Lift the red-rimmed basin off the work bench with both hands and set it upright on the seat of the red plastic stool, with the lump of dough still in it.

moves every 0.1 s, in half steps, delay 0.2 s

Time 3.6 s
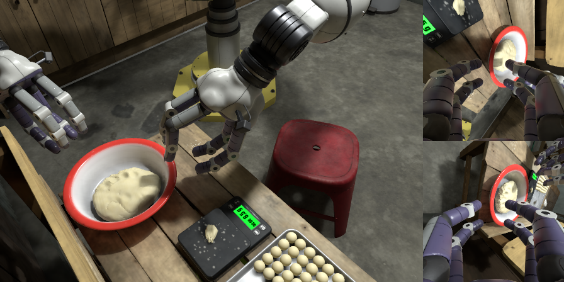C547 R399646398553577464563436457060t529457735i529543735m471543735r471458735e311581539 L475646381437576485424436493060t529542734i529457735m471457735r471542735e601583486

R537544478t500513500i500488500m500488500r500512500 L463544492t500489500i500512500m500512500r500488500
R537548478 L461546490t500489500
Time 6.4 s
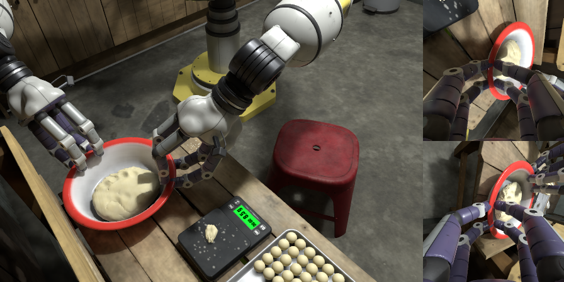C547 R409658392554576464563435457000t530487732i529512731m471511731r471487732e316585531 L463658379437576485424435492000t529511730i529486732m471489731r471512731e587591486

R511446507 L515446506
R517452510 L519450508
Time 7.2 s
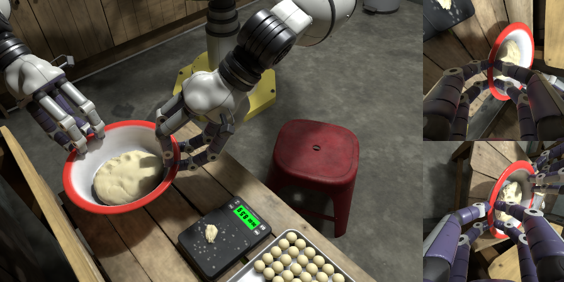C547 R413645394554576464563435457000t530487732i529512731m471511731r471487732e317579531 L468645381437576485424435492000t529511731i529486732m471489730r471512731e593583486

hold
hold
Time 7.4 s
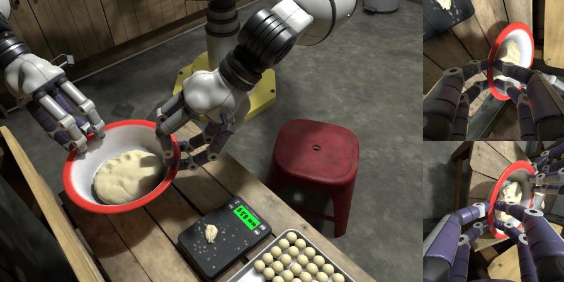C547 R413645394554576464563435457000t530487732i529512731m471511731r471487732e317579531 L468645381437576486424435492000t529511730i529486732m471489730r471512731e593583486

hold
L502496498i500522489
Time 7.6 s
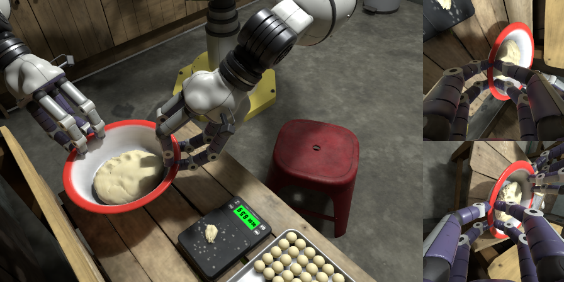C547 R413645394554576464563435457000t530487732i529512731m471511731r471487732e317579531 L468645381437576486424435491000t529511730i529486732m471489730r471512731e593583486

hold
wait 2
R508496505i500482492m500483492r500521490 L512496505
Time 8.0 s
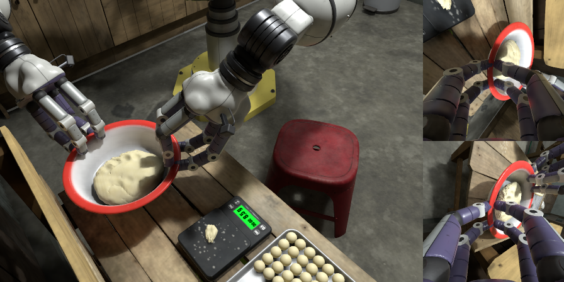C547 R413645394554576464563435457000t530487732i529512731m471511731r471487732e317579531 L468645381437576486424435491000t529511731i529486732m471489730r471512731e593583486

R519496510500498502500 L525494513496498498500
R535494516500494504500 L542492525496496500500t500493497
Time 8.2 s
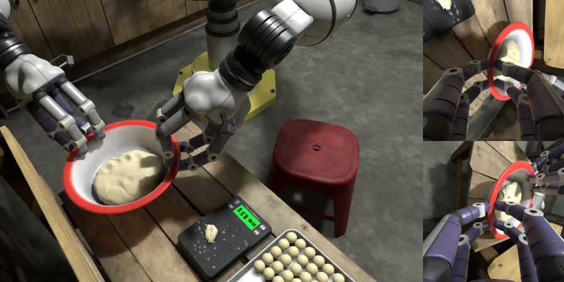C547 R414645395554576464562435457000t530487732i529512731m471511731r471487732e317579531 L468645381437576486424435491000t529511730i529486732m471490730r471512731e594583486

R548492521500492504500 L555492534498494500500
R565492529500492504500 L572492544498492500500
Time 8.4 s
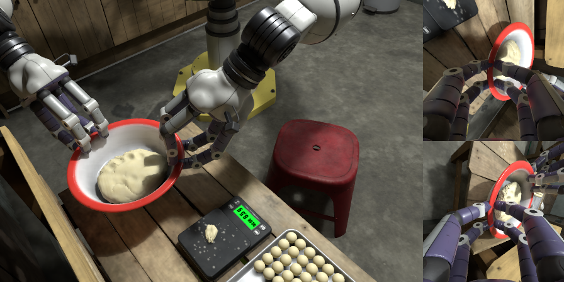C547 R418645396555576465563435458000t530487732i529512731m471511731r471487732e317579531 L472645383437576484424436490000t529511731i529486732m471489730r471512731e602581487

R575494534502490504500 L583490553498492500500r500481491
R585492537502490502500 L592490558498492500500t500492496
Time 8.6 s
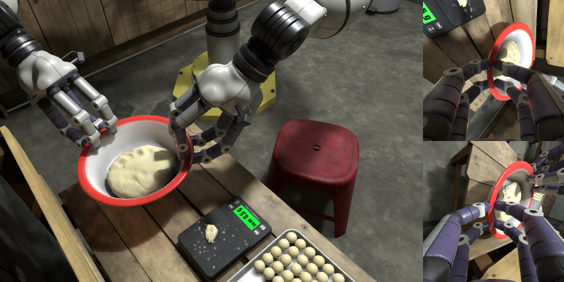C547 R424645399555576466565435460000t530487732i529512731m471511731r471487732e318578530 L479645388438576482425435488000t529512731i529486732m471489730r471512731e613578488

R587492537502488502500e525482476 L594492558500492498500e613462538
R589494538502488502500e527482475 L596492560500492498500e608462544
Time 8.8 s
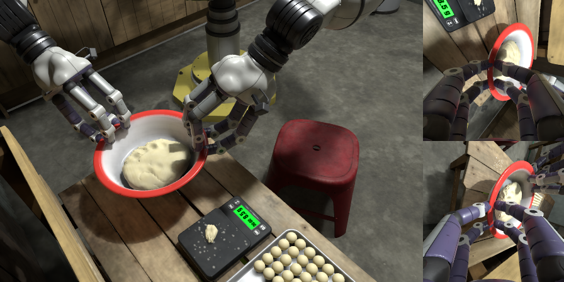C547 R434644403556576468566435462000t530487733i529512731m471511731r471487732e320577528 L489644394438576479425435485000t529512731i529486732m471489730r471512731e627575492

R587492535500488502500e529484473 L594492560500492498500e603464549
R589494538500488502500e529486471 L596496562500492498500r500481492e595466552
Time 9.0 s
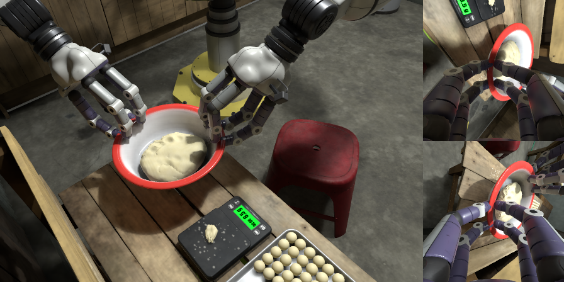C547 R443644407558576470568435465000t530487733i529512731m471511731r471487732e323575525 L499644400439576476426435482000t529512731i529486732m471489730r471512731e640571497

R591494538502488502500e536486468 L596496562500490498500
R591494538502488502500e535484470 L596494560500490496500
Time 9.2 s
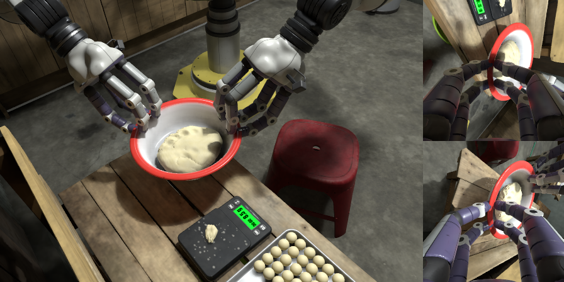C547 R453644411559576473569435468000t530487733i529512731m471511731r471487732e326574522 L509644406440575474427435480000t529512731i529486732m471489730r471512731e651568503

R589498538500488502500e538488468 L594496560502492496500
R589500538500488502500e540486468 L592498560502492496500
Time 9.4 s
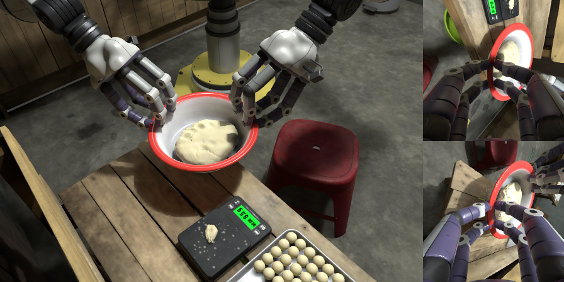C547 R464643415560576475571435471000t530487733i529512731m471511731r471487732e329573519 L520644413441575471428435476000t529512731i529486732m471489730r471512731e661564510

R591500536502488502500e544490464 L594500560500490496500
R589498536500488502500e546490465 L592500560500490496500
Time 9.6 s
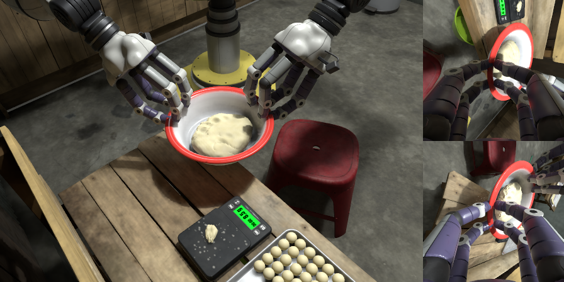C547 R473644420561576478572435474000t530487733i529512731m471511731r471487732e333572516 L530644419442576470429435473000t529512731i529486732m471489730r471512731e671563517

R591504538500488502500e550486465 L592504562500490496500
R593506538500488502500 L594504560500490496500
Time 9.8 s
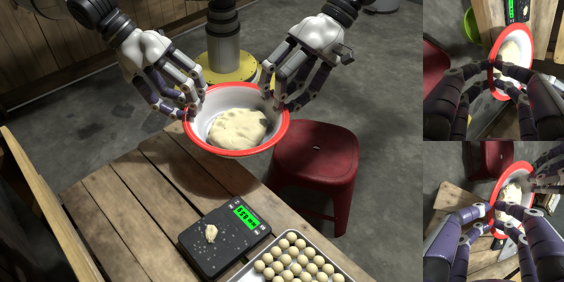C547 R483644423561576481573436477000t530487733i529512731m471511731r471487732e338571512 L540644426443575467430435471000t529512731i529486732m471489730r471512731e679563525

R593506536500488502500 L592506560500490496500
R591514536500490502500 L592516560500490496500
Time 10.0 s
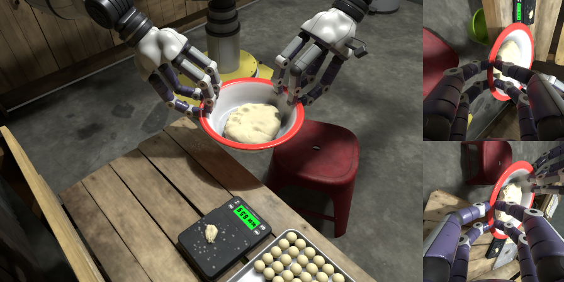C547 R494645428562576483574435480000t530487733i529512731m471511731r471487732e344570508 L550645432444575465432435468000t529512731i529486732m471489730r471512731e688563534

R591516536500488502500 L590516560500490496500
R593518538500488502500 L592518562500490496500
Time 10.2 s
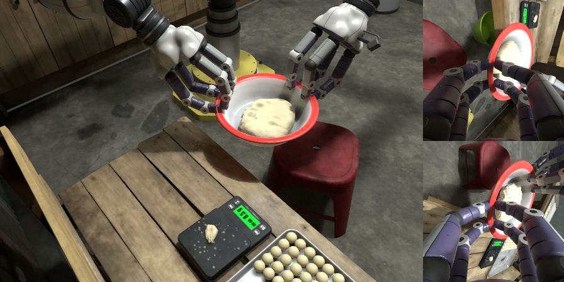C547 R504647431563576486574436482000t530487733i529512731m471511731r471487732e350570504 L559647438446575463433435465000t529512731i529486732m471489730r471512731e696566543

R591524534500490502500 L590526560500490496500e557528592
R589532534498490502500 L586534557500490496500e551536590
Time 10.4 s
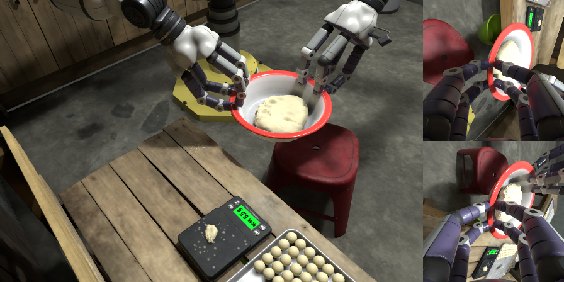C547 R514649436563577489575436486000t530487733i529512731m471511731r471487732e357571500 L570649445448576461434435462000t529511731i529486732m471489730r471512731e703569553

R583538531498488502500e536498484 L581538555500490496500e545542589
R581550531498488500500e566520469 L579550555500490496500e541544585
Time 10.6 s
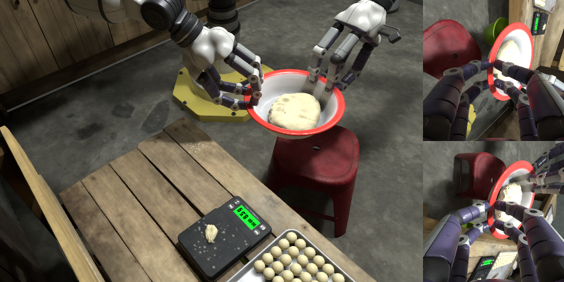C547 R524653439564577491576436488000t530487733i529512731m471511731r471487732e364572496 L579653451449576459436435459000t529511731i529486732m471489730r471512731e709574564

R575562528500488502500e568532469 L573562552498490496500e534546582
R566574521500490502500 L562574545498488496500
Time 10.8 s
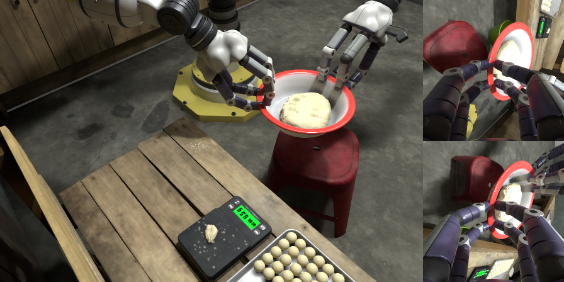C547 R533658443565576494576435492000t530488732i529512731m471511731r471487732e372574493 L588658457451576457438435457000t529511731i529486732m471489730r471512731e714579574

R557576516498490502500 L552578540498488496500i500523489
R545592509498490502500t500515493i500482493m500484493 L539592534500490496500
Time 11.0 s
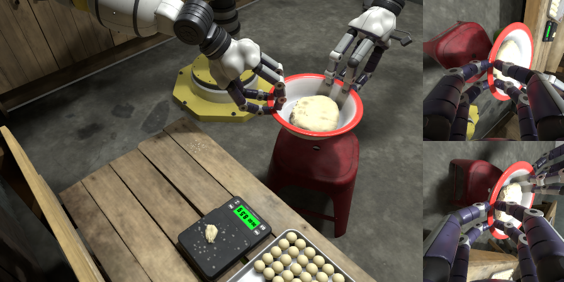C547 R541666446564577497576436495000t530487733i529512731m471511731r471487732e379579489 L595666462453575455440435454000t529511731i529486732m471489730r471512731e717585583

R534600506498490502500 L529598529500490496500
R522598504498494500500 L518594520498492496500t500493497
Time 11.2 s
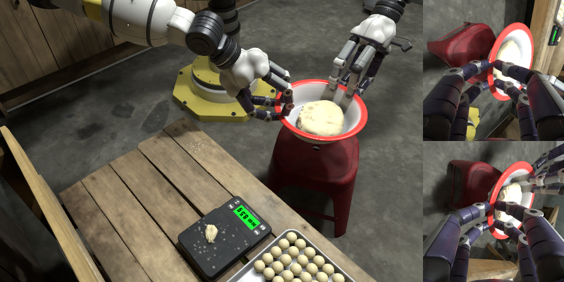C547 R546676447564577500577436498000t530487733i529512731m471511731r471487732e384586487 L599677465454576454441435452000t529511730i529486732m471490730r471512731e718589587

R512588503 L513586513e497510490
R506574503 L507570507e497508486
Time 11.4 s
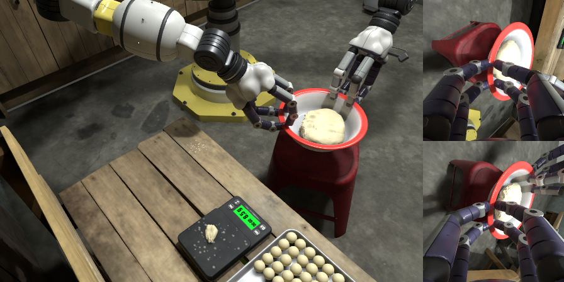C547 R549688448564576502576436500000t530487732i529512731m471510731r471487732e388594486 L602688467456576452443435450000t529511731i529486732m471489730r471512731e718592589

R502558502 L504554504i500523488e497516488
R500540500 L502538504
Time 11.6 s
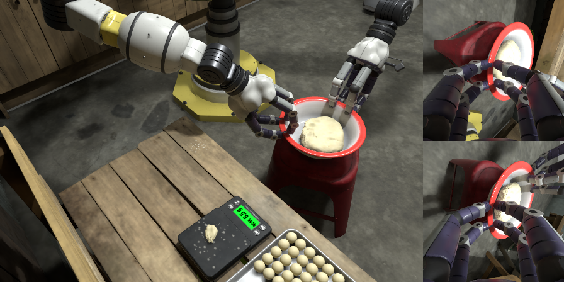C547 R550696448565576502576435500000t530487732i529512731m471511731r471487732e389599486 L603697468456576452443435450000t529511731i529486732m471489730r471512731e718593587

R500526500 L502526502
R498520500498500504500 L502518500m500516493
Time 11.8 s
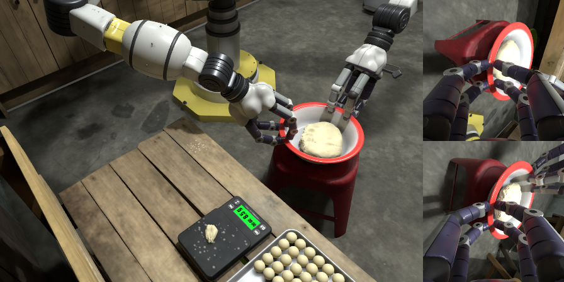C547 R550701448565576502576435500000t530487732i529512731m471511731r471487732e390602486 L603701468456576452443435450000t529511731i529486732m471490730r471512731e718595586

R498514500 L502512500e500510498
Le500510500
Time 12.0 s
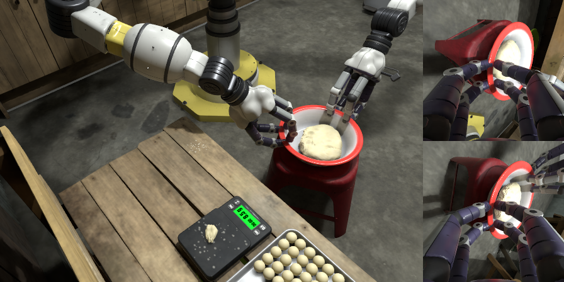C547 R550704448565576502576435501000t530487733i529512731m471511731r471488732e390604486 L603704468456576452443435450000t529511731i529487732m471489731r471512731e718595585

hold
hold
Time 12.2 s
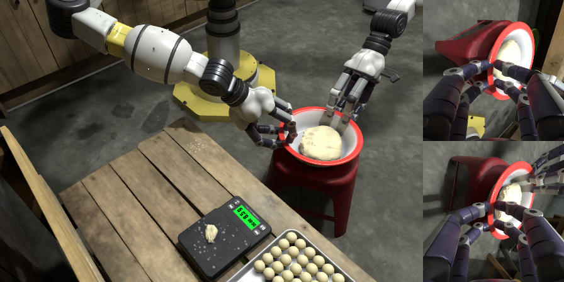C547 R550704448565576501576435501000t530487733i529512731m471511731r471488732e390604486 L603704468456576452443435450000t529512731i529487731m471489731r471512731e718596585

hold
R500504500t500508496i500491496m500491496r500510495 L500504500t500496498i500511495m500508496r500490496
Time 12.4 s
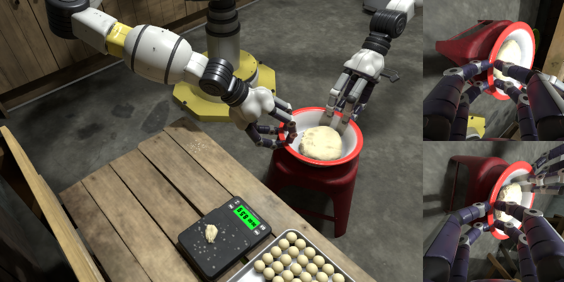C547 R550704448565576501576435501000t530487733i529512731m471511731r471488732e390604486 L603704468457576452443435450000t529512731i529487731m471489731r471512731e718596585

Rt500501500i500499500m500499500r500501500 Lt500499500i500501500m500501500r500499500
Rt500498500i500502500m500502500r500498500 Lt500502500i500498500m500498500r500502500
R500504500500500502500t500496500i500504500m500504500r500496500 Lt500504500i500496500m500496500r500504500
Rt500488500i500511501m500511501r500488501 Lt500512501i500488500m500487501r500512501
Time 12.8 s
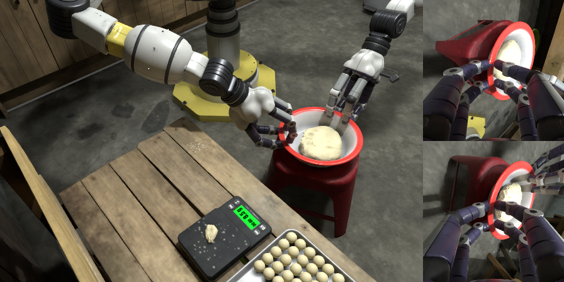C547 R550704448565576501576435501002t530486733i529513732m471513731r471487732e390603486 L603704468457576451442435450002t529513731i529486732m471489731r471513732e718596585

R498500500t500475501i500528502m500528502r500475502 L502500500t500521502i500474502m500473503r500529502
R492490499t500477501i500528502m500528502r500476502 L506490505t500525503m500475503
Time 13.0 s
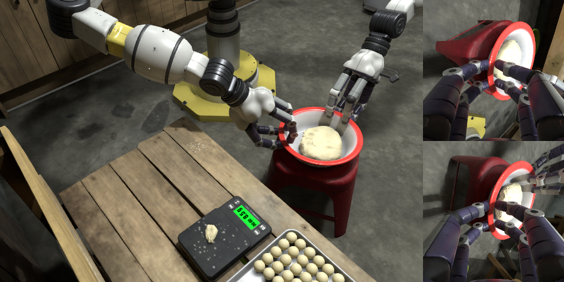C547 R550705448565576501576435501008t530483733i529516732m471516731r471485732e391603486 L603705468457576452442436450007t529516731i529484732m471486731r471516732e718597585

R484478500i500517502m500518502 L511478513t500516502i500485502m500483502r500516501
R472462499i500505501m500505501r500493501 L520464522i500494501r500504501
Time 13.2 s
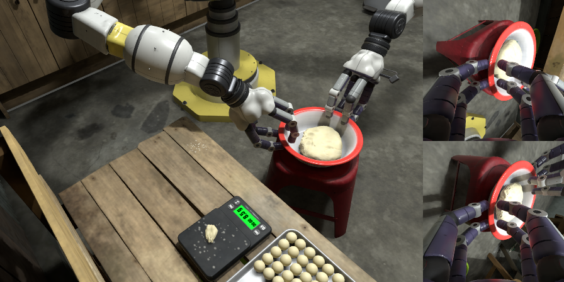C547 R550705448564576501576436501041t530466734i529533734m471532733r471469733e390603486 L603705468457576452442436450038t529531733i529468733m471469733r471534734e718597586

R460450500 L527452531
R446436498i500499500r500498500 L534438540t500501500m500498500
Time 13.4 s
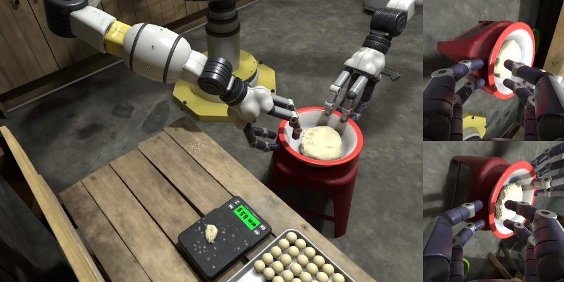C547 R548702448564576501576436502060t530458734i529544734m471543734r471460734e387600486 L605702470457576451442436450057t529542734i529459734m471460734r471543734e719597591

R442428500 L538430544i500499500
R446434500r500499500 L536436542
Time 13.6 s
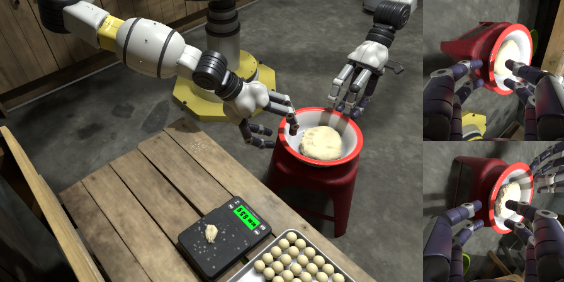C547 R543696448564576500576436501060t530458734i529543735m471543734r471458735e381596488 L608696474458576451442436450058t529542734i529458734m471459734r471543735e720598602

R452446499 L530446535
R468462499 L520462522
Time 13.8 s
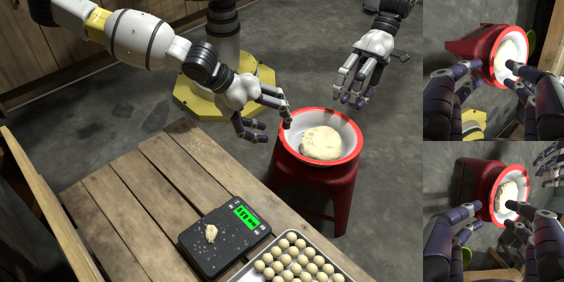C547 R536688448565576500576435502060t530458734i529543735m471542734r471457734e374592490 L612688479458576451442435450059t529543734i529458734m471457734r471543735e721599612

R478474498 L512476515
R490488501 L505490507
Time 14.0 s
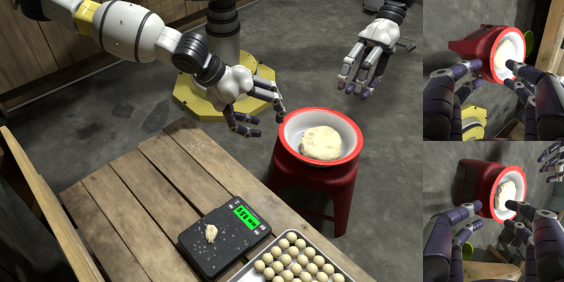C547 R531683448564576500576436501060t530458734i529543735m471542734r471457734e370590491 L616683483458576451442436450060t529543734i529458735m471457734r471543735e721600619

L502498502
hold
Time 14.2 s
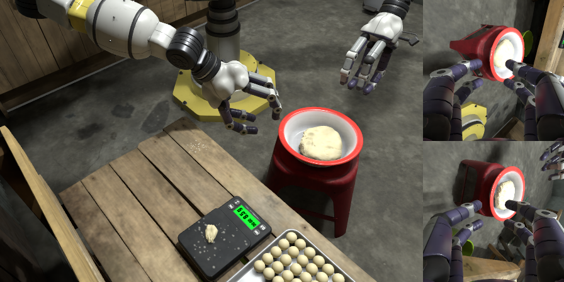C547 R529680448564577500576436502060t530458734i529543735m471542734r471457734e369589492 L617680484458576451442436450060t529543734i529458735m471457734r471543735e721600620

hold
hold
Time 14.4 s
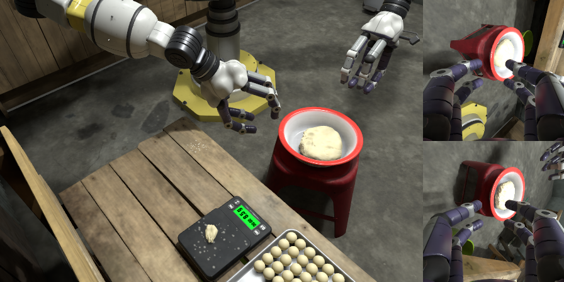C547 R529680448564577501577436501060t530458734i529543735m471542734r471457734e369590492 L617680484457576451442436450060t529543734i529458735m471457734r471543735e720600620

hold
R500500498
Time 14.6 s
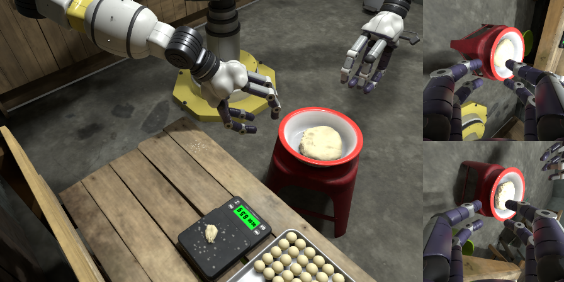C547 R529680448564577501577436501060t530458734i529543735m471542734r471457734e369590492 L617680484457576452442436450060t529543734i529458735m471457734r471543735e721600620

R500502498
hold
hold
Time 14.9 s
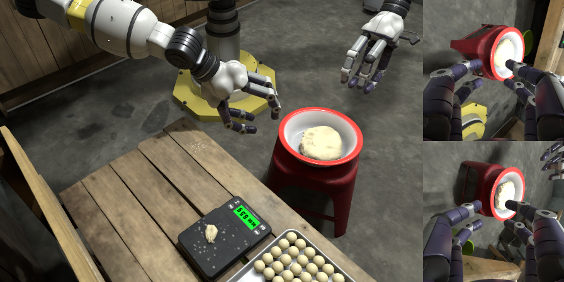C547 R529680448564577501577436501060t530458734i529543735m471542734r471457734e369590492 L617680484457576452442436450060t529543734i529458735m471457734r471543735e721600620

hold
hold
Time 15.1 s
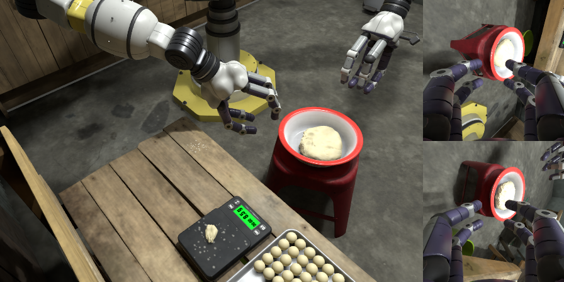C547 R529680448564577501577436501060t530458734i529543735m471542734r471457734e369590492 L617680484457576452442436450060t529543734i529458735m471457734r471543735e721600620

hold
hold
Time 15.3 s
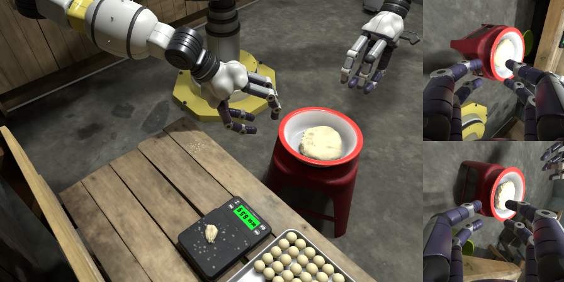C547 R529680448564577501577436501060t530458734i529543735m471542734r471457734e369590492 L617680484457576452442436450060t529543734i529458735m471457734r471543735e721600620

hold
hold
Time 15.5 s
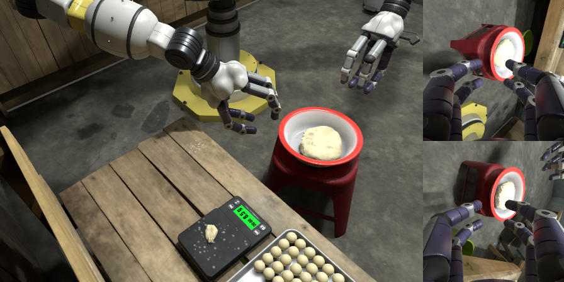C547 R529680448564577501577436501060t530458734i529543735m471542734r471457734e369590492 L617680484457576452442436450060t529543734i529458735m471457734r471543735e721600620

hold
hold
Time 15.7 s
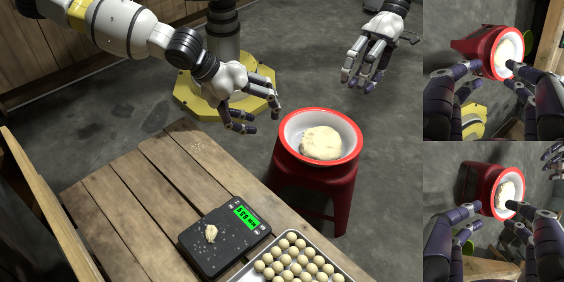C547 R529680448564577501577436501060t530458734i529543735m471542734r471457734e369590492 L617680484457576452442436450060t529543734i529458735m471457734r471543735e721600620

done
